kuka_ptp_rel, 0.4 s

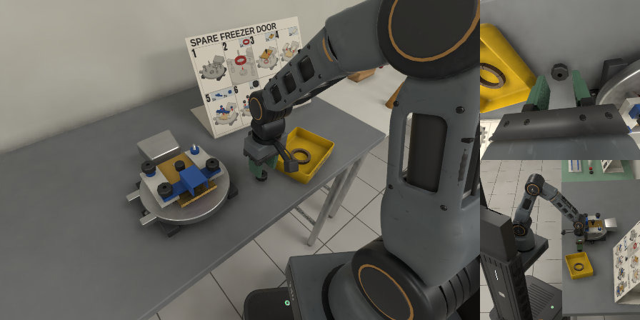R joints 67 15 125 0 40 -11, 203 -333 51, 0 0 -100, 83 55 0, 40. Torso joints 456. Base. Camera 311 108 529, -8 -70 -71, -100 9 2

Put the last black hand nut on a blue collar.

PTP_REL {A1 0.03, A2 4.72, A3 0.77, A4 0.02, A5 -5.56, A6 -4.03}
